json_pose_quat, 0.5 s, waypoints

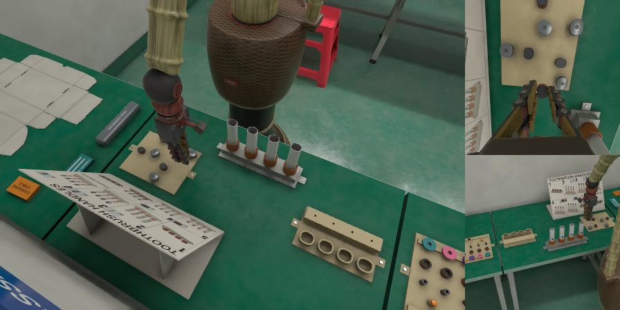R 574 50 81, 0 0 -100, -98 -19 0, 19. Base. Camera 895 423 787, -47 -29 -84, -50 86 -2
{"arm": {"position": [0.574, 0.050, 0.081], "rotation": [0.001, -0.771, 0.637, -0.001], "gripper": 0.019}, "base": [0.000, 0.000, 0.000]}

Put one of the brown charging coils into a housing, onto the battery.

{"arm": {"position": [0.504, 0.200, 0.186], "rotation": [-0.003, -0.747, 0.665, 0.000], "gripper": 0.009}}
